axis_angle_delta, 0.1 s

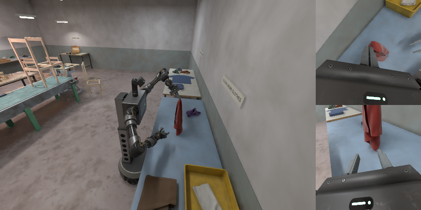R 427 -150 181, 44 84 -32, 90 -42 14, 53. L 541 67 509, 65 -30 -70, -73 -51 -46, 2. Base. Camera 482 -1269 1180, -12 86 -50, 99 15 2

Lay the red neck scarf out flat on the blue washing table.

right position: 0.3 1.3 -0.7; rotation: 0.99 0.05 -0.12 8.1
left position: -0.4 0.5 -0.4; rotation: 0.83 0.52 0.20 0.3; gripper: 0.1
base: 0.0 0.0 0.0
